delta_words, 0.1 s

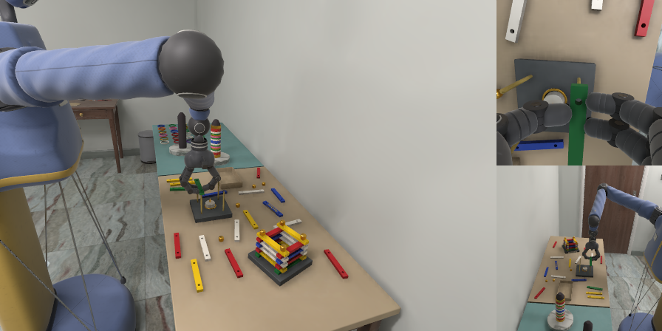R -160 528 951, 0 100 1, -95 0 -33, 13, tips 0 -20 158, 15 16 160, -15 16 159. Base. Camera 644, 2 40 92, 100 -5 0

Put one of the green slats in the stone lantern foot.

R down 3 tipaway 0 close 13t500505498i500495498m500496498 B500500500
